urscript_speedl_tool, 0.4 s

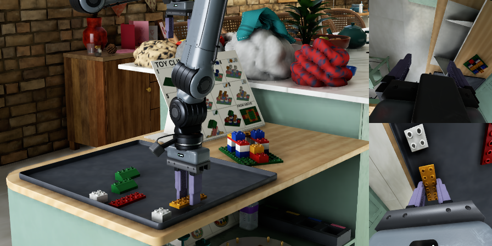R 7 509 1364, 0 100 0, -72 0 69, 31. L -15 214 2214, 0 100 0, 74 0 -68, 94. Base. Camera 540, 0 24 97, 100 0 0

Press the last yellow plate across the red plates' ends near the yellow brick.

speedl(in_tool([-0.167, 0.057, -0.098, 0.01, 0.00, 0.21]), a=5) # right
rq_move(199) # right
speedl(in_tool([0.000, 0.000, 0.000, 0.00, 0.00, 0.00]), a=5) # left
rq_move(0) # left
set_base([0.000, 0.000, 0.000])
